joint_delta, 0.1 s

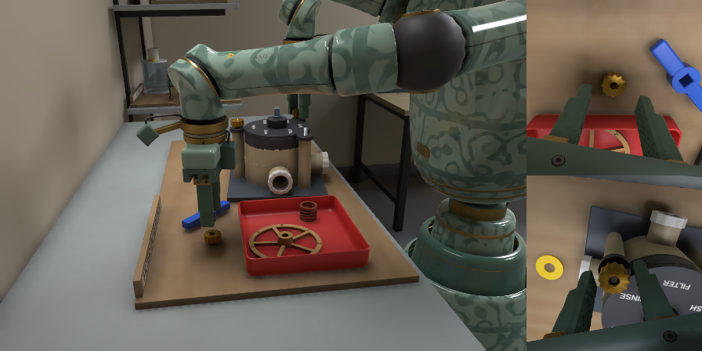R joints 122 21 -110 111 -101 86 -139, 434 -54 153, 0 0 -100, -32 95 0, 38. L joints 95 30 -93 60 119 -98 49, 635 247 70, 0 -2 -100, -21 -98 2, 44. Torso joints 252. Base. Camera 621 858 372, -11 -92 -37, -99 12 -2

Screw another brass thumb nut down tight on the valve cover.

R507497493498509492345500
